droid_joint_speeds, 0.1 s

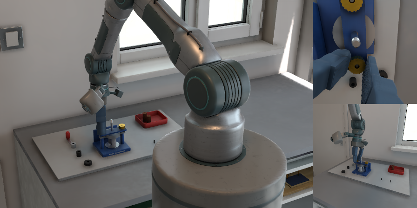R joints -7 59 88 5 40 -68, 599 83 105, -14 4 -99, -93 33 14, 22. Torso joints 370. Base. Camera -914 680 977, 80 -43 -43, -47 -88 1

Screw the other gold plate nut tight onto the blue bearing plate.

[0.05, -0.09, 0.23, 0.40, -0.39, 1.43, 0.64, 0.000, 0.000, 0.000, 0.00]
